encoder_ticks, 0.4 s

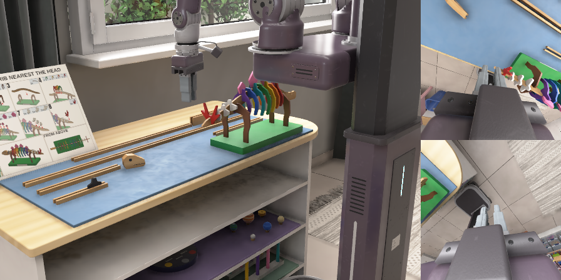R joints 71 -10 52 109 0 29 -43, 144 -440 1008, 0 0 -100, -47 -88 0, 16. L joints 3 11 48 105 2 16 9, 355 200 935, 0 -1 -100, 24 -97 1, 16. Torso joints 779. Base. Camera -695 1192 1280, 66 -68 -31, -72 -69 -2
2861,1934,2642,3290,2047,2375,1554,16,2080,2179,2594,3237,2071,2227,2153,16,779,0,0,2048

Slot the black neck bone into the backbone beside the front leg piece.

2860,1934,2642,3291,2046,2374,1556,16,2307,2280,2576,3141,2052,2242,2255,16,779,0,0,2048
